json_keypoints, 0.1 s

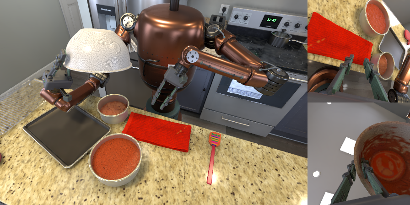R 603 -248 410, -1 58 81, -77 52 -38, 18. L 447 54 136, 43 -36 -83, 2 -91 41, 37. Camera 1029 175 712, -70 -18 -70, -28 96 4
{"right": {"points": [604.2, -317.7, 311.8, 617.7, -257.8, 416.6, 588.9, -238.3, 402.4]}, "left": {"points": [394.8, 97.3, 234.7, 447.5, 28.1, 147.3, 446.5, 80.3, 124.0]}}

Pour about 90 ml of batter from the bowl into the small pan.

{"right": {"points": [602.9, -316.3, 312.5, 611.0, -253.0, 414.6, 595.2, -242.3, 407.1]}, "left": {"points": [394.7, 97.3, 234.9, 447.4, 28.1, 147.4, 446.4, 80.2, 124.2]}}
